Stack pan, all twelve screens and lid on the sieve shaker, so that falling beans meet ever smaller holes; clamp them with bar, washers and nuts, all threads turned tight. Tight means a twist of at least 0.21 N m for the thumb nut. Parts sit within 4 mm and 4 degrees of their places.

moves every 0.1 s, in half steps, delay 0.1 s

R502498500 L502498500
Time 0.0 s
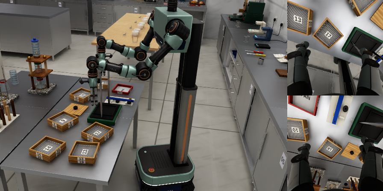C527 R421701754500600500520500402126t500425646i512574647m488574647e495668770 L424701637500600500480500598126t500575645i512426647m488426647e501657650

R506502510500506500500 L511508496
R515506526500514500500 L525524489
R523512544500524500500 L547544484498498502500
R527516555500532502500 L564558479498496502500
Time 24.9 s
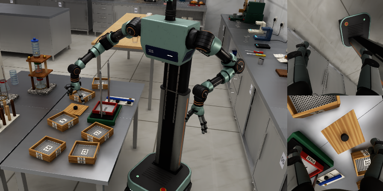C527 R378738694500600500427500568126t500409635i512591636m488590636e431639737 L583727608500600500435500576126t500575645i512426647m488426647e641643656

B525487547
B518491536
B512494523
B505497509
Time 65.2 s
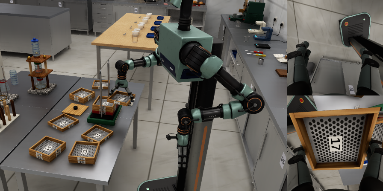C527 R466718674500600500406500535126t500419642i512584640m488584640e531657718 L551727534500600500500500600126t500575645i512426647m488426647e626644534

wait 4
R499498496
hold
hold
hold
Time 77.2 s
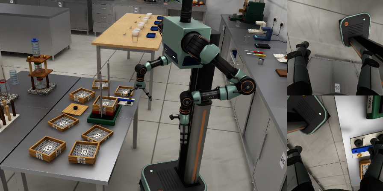C527 R497742723500600500406500535126t500409635i512590636m488590636e564660756 L560727583500600500500500600126t500575645i512426647m488426647e635644582

hold
R498500500
B502504500
B506513500
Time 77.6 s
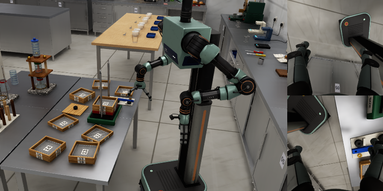C527 R497743723500600500406500535126t500409635i512590636m488590636e564660756 L560727583500600500500500600126t500575645i512426647m488426647e635644582

B513527500
B518539500
B523548500
B526554500
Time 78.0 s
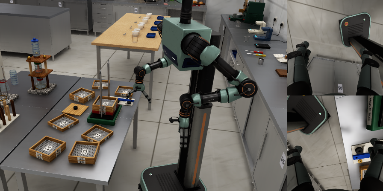C527 R495743710500600499406500535126t500409635i512590636m488590636e563660745 L558727571500600499500501600126t500575645i512426647m488426647e633643571

B527556500
B526554500
B523548500
B519539500
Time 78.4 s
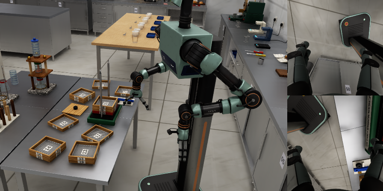C527 R490743683500600500406500535126t500409635i512590636m488590636e558660720 L553727544500600500500500600126t500575645i512426647m488426647e629644547

B513527500
B506514500
hold
hold
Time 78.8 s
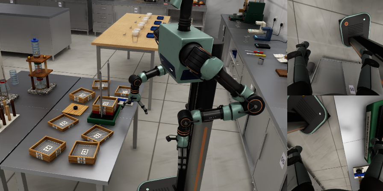C527 R488742672500600500406500535126t500409635i512590636m488590636e556660706 L551728532500600500500500600126t500575645i512426647m488426647e626644533

hold
hold
hold
hold
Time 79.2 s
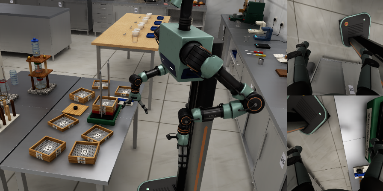C527 R488743674500600500406500535126t500409635i512590636m488590636e556660707 L551727534500600500500500600126t500575645i512426647m488426647e626644533

hold
hold
hold
hold
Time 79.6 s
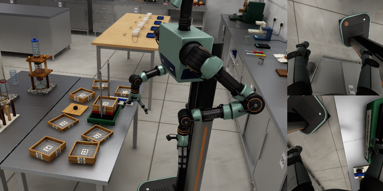C527 R488743673500600500406500535126t500409635i512590636m488590636e556660706 L551727534500600500500500600126t500575645i512426647m488426647e626644533

R490502479500502500500
R479506455
R464508429500504500500
R453510416500506500500
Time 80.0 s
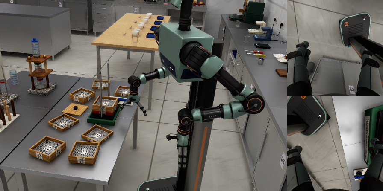C527 R486744667500600500407500536126t500409635i512590636m488590636e556664700 L551727534500600500500500600126t500575645i512426647m488426647e626644533

R442512411500508500500
R435514414502508500500
R426514418502506500500
R420514425500506500500
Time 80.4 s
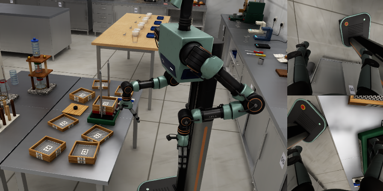C527 R473747649500600500409500541126t500409635i512590636m488590636e550676674 L551727533500600500500500600126t500575645i512426647m488426647e626644533

R415512432500508500500
R409512439500508500500
R403512448500508502500
R403514458500506502500
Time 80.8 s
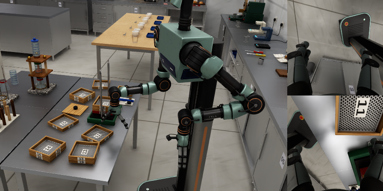C527 R454749635501600500411500545126t500409635i512590636m488590636e532679658 L551727533500600500500500600126t500575645i512426647m488426647e626644533

R403512464500506502500
R410510472498506500500
R427508480498506500500
R450506487500504502500
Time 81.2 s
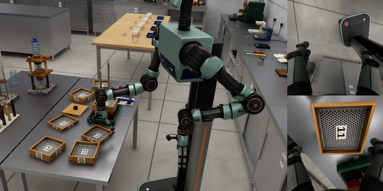C527 R434752627501600500413501549126t500409635i512590636m488590636e510677651 L551727533500600500500500600126t500575645i512426647m488426647e626644533

R475502492500502502500
hold
hold
hold
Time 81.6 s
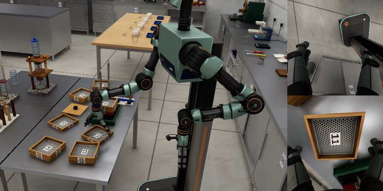C527 R429753626500600500414500551126t500409635i512590636m488590636e502674649 L551727533500600500500500600126t500575645i512426647m488426647e626644533

hold
hold
R500512502
R500526502
R502534502
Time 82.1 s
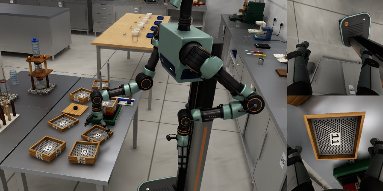C527 R429754626500600500414500551126t500409635i512590636m488590636e502674649 L551727533500600500500500600126t500575645i512426647m488426647e626644533

R502534500
R502532500
R500526502
R502514502
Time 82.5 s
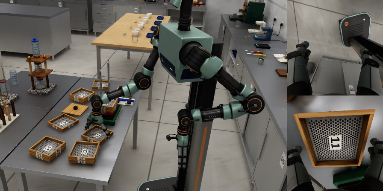C527 R429761626500600500414500551126t500409635i512590636m488590636e499673649 L551727533500600500500500600126t500575645i512426647m488426647e626644533

R502504502
hold
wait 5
Rt500505504i500494504m500495504
R502496500
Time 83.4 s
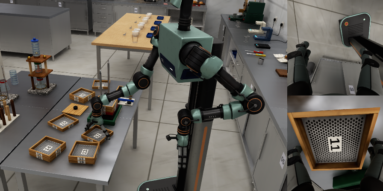C527 R429763626500600500414500551126t500409635i512590636m488590636e498672649 L551727533500600500500500600126t500575645i512426647m488426647e626644533

Rt500505504m500495504
R502498500t500506504i500495503m500494504
Rt500506504i500496503m500494504
Rt500501501i500501500m500498501
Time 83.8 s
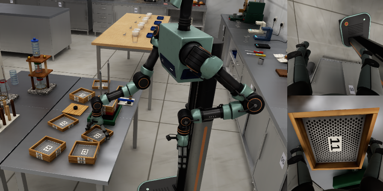C527 R429763626500600500414500551126t500414639i512585640m488585640e498672649 L551727533500600500500500600126t500575645i512426647m488426647e626644533

Rt500511505i500493503m500491504
Rt500524509i500483507m500482507
Rt500533510i500475508m500474509
hold
R502490502t500531509i500476508m500474509
R503468503m500474509
R513442505500498502500
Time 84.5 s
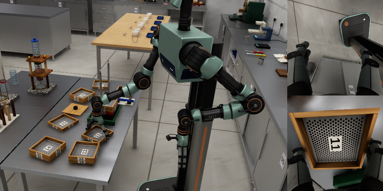C527 R430762626500600500414500551126t500418641i512582641m488583641e499673649 L551727533500600500500500600126t500575645i512426647m488426647e626644533

R533420509500494502500
R556416516500490500500
R569420519500488500500
R576424525500488498500
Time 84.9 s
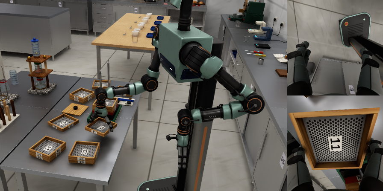C527 R438746629499600500411500546126t500418641i512582641m488583641e511677651 L551727533500600500500500600126t500575645i512426647m488426647e626644533

R575428531500486498500
R573434539500486500500
R573444549500486500500
R572460565502484500500
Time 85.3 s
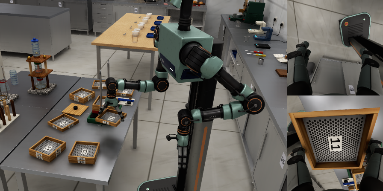C527 R454732635499600500407500537126t500418641i512582641m488583641e528679656 L551727533500600500500500600126t500575645i512426647m488426647e626644533

R562478579500482498500
R549492595500482498500
R529498603500484500500
R509500606500486500500
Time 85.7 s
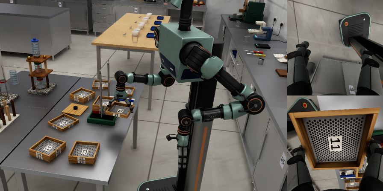C527 R466728653500600500403500525126t500418641i512582641m488583641e540678675 L551727533500600500500500600126t500575645i512426647m488426647e626644533

R495498607500488498500
R484498601500492498500
R479498594500494500500
R470498581t500529509i500475509m500473509
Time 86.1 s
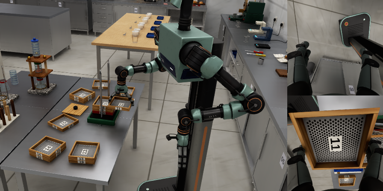C527 R464728675500600500402500518126t500418641i512582641m488583641e535664709 L551727534500600500500500600126t500575645i512426647m488426647e626644533

R459496575500498500500
R444496559
R429498542
R420498528
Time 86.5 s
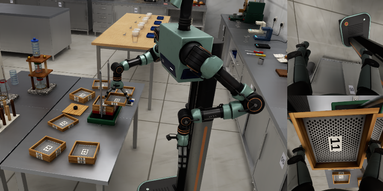C527 R455728689500600500401500516126t500418641i512582641m488583641e526652722 L551727534500600500500500600126t500575645i512426647m488426647e626644533

R418498519
R426496512
R441496508
R464496504
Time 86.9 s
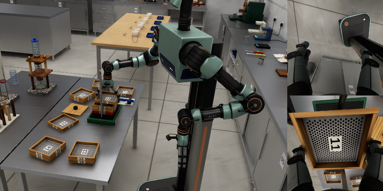C527 R438728693500600500401501516126t500418641i512582641m488583641e515658715 L551727534500600500500500600126t500575645i512426647m488426647e626644533

R485498501
hold
hold
hold
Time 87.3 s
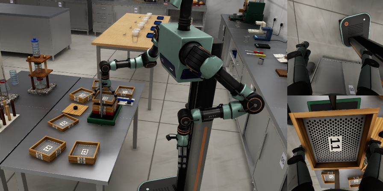C527 R435728694500600500401500516126t500418641i512582641m488583641e511660712 L551727534500600500500500600126t500575645i512426647m488426647e626644533

hold
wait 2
R500504500
R502510500
R502514498500498500500
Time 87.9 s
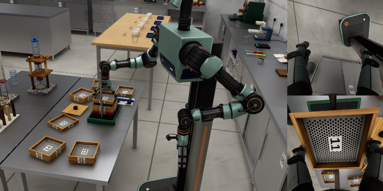C527 R435729694500600500401500516126t500418641i512582641m488583641e511660712 L551727534500600500500500600126t500575645i512426647m488426647e626644533

R502512498
R500508498
R500508500
R502508500
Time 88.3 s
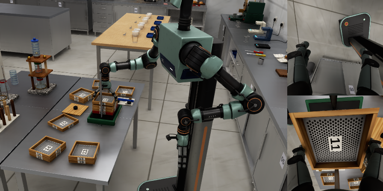C527 R435732694500600500401500515126t500418641i512582641m488583641e511661710 L551727534500600500500500600126t500575645i512426647m488426647e626644533

R502506500
hold
hold
hold
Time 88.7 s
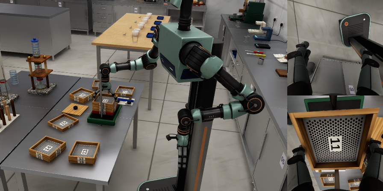C527 R435733694500600500401500515126t500418641i512582641m488583641e511662709 L551727534500600500500500600126t500575645i512426647m488426647e626644533

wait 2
R500500500t500514506i500487506m500486506
Rt500499500i500500501m500500501
Rt500499499i500501499m500502499
R502500498t500498499i500502498m500503498
Rt500498498i500503497m500503497
Rt500493494i500507495m500506495
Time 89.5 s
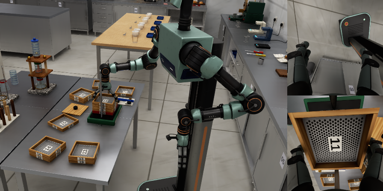C527 R435733694500600500401500515126t500415639i512585639m488586640e511662709 L551727534500600500500500600126t500575645i512426647m488426647e626644533

Ri500508495
Rt500495497i500504498m500503498
Ri500501500
Rt500500501i500499501
R500498500
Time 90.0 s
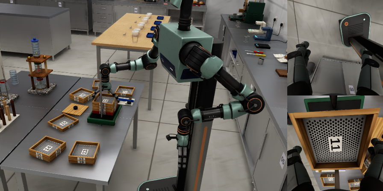C527 R435733694500600500401500515126t500408635i512591636m488591636e511662709 L551727534500600500500500600126t500575645i512426647m488426647e626644533

hold
R502486500
R502468500
R494452501
R483444502
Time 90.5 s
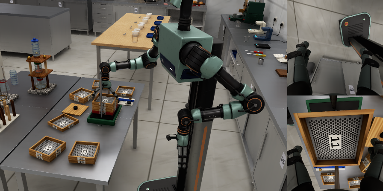C527 R435729694500600500401500515126t500409635i512591636m488590636e511661711 L551727534500600500500500600126t500575645i512426647m488426647e626644533

R464442504
R445448506
R432452510
R432454512
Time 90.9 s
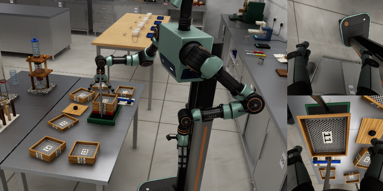C527 R426718695500600500401500515126t500409635i512591636m488590636e505658712 L551727534500600500500500600126t500575645i512426647m488426647e626644533

R431452516500502500500
R436454523500504500500
R444454531502510502500
R452454541502518502500
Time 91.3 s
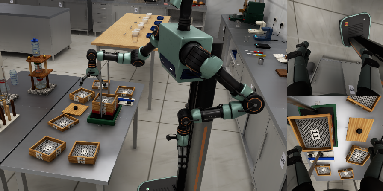C527 R411709699501600499402501517126t500409635i512591636m488590636e491655706 L551727534500600500500500600126t500575645i512426647m488426647e626644533

R464460543502522500500
R478470536500520500500
R489480522500514502500
hold
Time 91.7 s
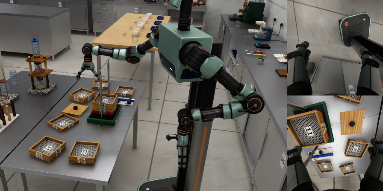C527 R404701707500600500405500531126t500409635i512591636m488590636e483650705 L551727534500600500500500600126t500575645i512426647m488426647e626644533

R502496502
hold
hold
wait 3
R505498497
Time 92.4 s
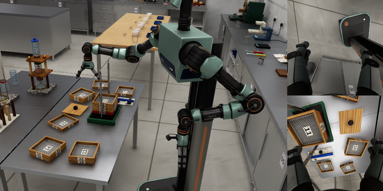C527 R404701708500600500405500533126t500409635i512591636m488590636e483649706 L551727534500600500500500600126t500575645i512426647m488426647e626644533

hold
hold
hold
B501497500
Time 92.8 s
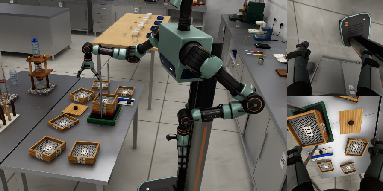C527 R404701708500600500405500533126t500409635i512591636m488590636e483649706 L551727534500600500500500600126t500575645i512426647m488426647e626644533

B504489500
B508478500
B512466500
R494506509 B516455500
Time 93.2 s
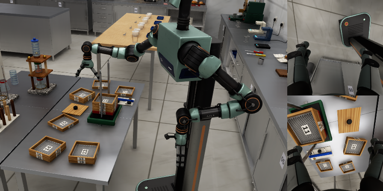C527 R401700712499600500405499533126t500409635i512591636m488590636e481649709 L548727538500600500500500600126t500575645i512426647m488426647e624644537

B519446500
B521442500
B522439500
B523438500
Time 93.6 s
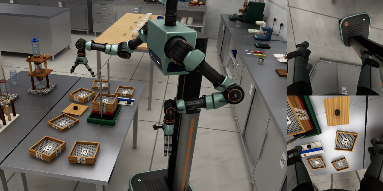C527 R386701733499600500405500533126t500409635i512591636m488590636e468649728 L533727559500600500500500600126t500575645i512426647m488426647e611644555

B522440500
B520443500
B518449500
B515458500
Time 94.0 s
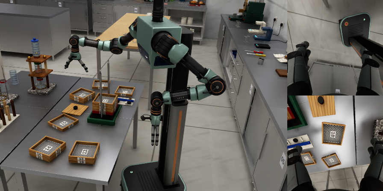C527 R370701755500600500405500533126t500409635i512591636m488590636e451649750 L517727580500600500500500600126t500575645i512426647m488426647e595644577

B512468500
B507479500
R506492491502500500500
hold
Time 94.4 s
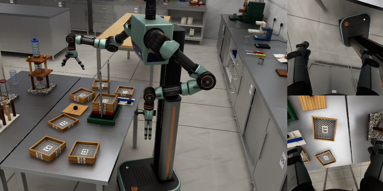C527 R362701766500600500405500533126t500409635i512591636m488590636e443649763 L509727592500600499500501600126t500575645i512426647m488426647e586643589

hold
hold
hold
R499502506
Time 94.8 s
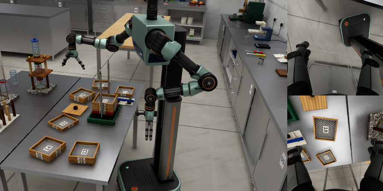C527 R363700764500600500405499533126t500409635i512591636m488590636e442649762 L511727590500600500500500600126t500575645i512426647m488426647e586643590

hold
hold
hold
R510514494500502500500
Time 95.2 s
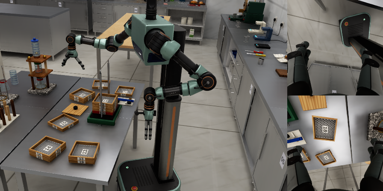C527 R363701765500600500405500533126t500409635i512591636m488590636e442649763 L510727591500600500500500600126t500575645i512426647m488426647e586644590

R516536493500504500500
R524562491500506500500
R529576490500508500500
R533586489500510500500
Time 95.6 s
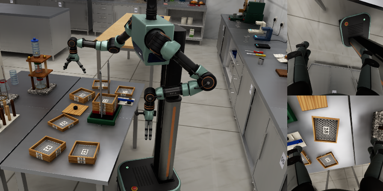C527 R366710764500600500407500536126t500409635i512591636m488590636e445652762 L510727591500600500500500600126t500575645i512426647m488426647e586644590

R534590487500510500500
R534590485500510502500
R534590485500510502500
R531584488500510500500
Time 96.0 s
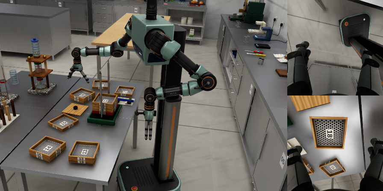C527 R373730761500600500410500543126t500409635i512591636m488590636e451658759 L510727591500600500500500600126t500575645i512426647m488426647e586644590

R531578490500508500500
R524560491500506500500
R518540494502504500500
R509520498
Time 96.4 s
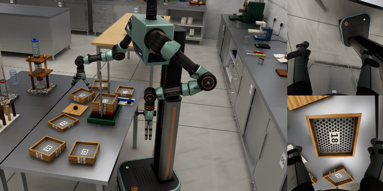C527 R379745759500600500412500548126t500409635i512591636m488590636e454663755 L510727591500600500500500600126t500575645i512426647m488426647e586644590

hold
hold
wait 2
R502512500498502500500
R500526500
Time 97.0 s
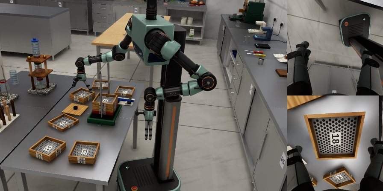C527 R379747759500600500412500548126t500409635i512591636m488590636e454663754 L510727591500600500500500600126t500575645i512426647m488426647e586644590

R500534498
R500534500
R502534500
R500528500
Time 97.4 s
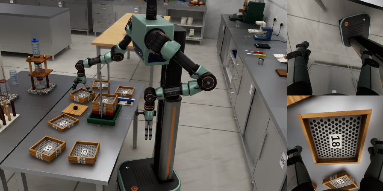C527 R379754759501600500413501549126t500409635i512591636m488590636e451663750 L510727591500600500500500600126t500575645i512426647m488426647e586644590

R500516500
hold
hold
hold
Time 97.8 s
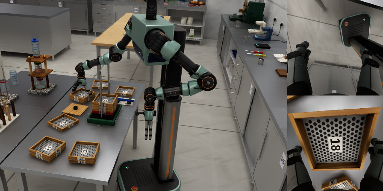C527 R379758759500600500413500549126t500409635i512591636m488590636e449663748 L510727591500600500500500600126t500575645i512426647m488426647e586644590

Rt500506504i500493504m500495504
hold
Rt500506504i500494504m500494504
Rt500504503i500496503m500494504
Rt500504503i500502499m500494504
